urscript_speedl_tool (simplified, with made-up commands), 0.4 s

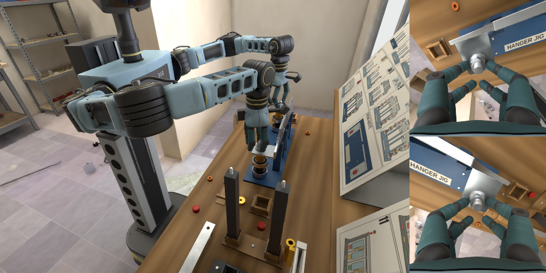R 119 401 545, 1 100 0, -1 0 -100, 28, tips 19 -22 131, 19 22 131, -19 15 129, -19 -16 129. L 259 400 827, 0 100 0, -73 0 -69, 27, tips 19 21 130, 19 -21 131, -19 -9 126, -19 10 127. Base. Camera 543, -5 55 83, 100 10 0

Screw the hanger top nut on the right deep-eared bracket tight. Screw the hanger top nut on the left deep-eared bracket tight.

right: speedl(in_tool([0.000, 0.003, -0.001, 0.00, 0.00, -0.15]), a=5)
right: rq_move(190)
right: set_thumb([0.000, 0.000, 0.000])
right: set_index([0.000, 0.000, 0.000])
right: set_middle([0.000, 0.008, 0.003])
right: set_ring([0.000, -0.007, 0.003])
left: speedl(in_tool([0.000, 0.004, 0.000, 0.00, 0.00, -0.16]), a=5)
left: rq_move(190)
left: set_thumb([0.000, 0.001, 0.003])
left: set_index([0.000, 0.000, 0.000])
left: set_middle([0.000, -0.030, 0.011])
left: set_ring([0.000, 0.028, 0.011])
set_base([0.000, 0.000, 0.000])
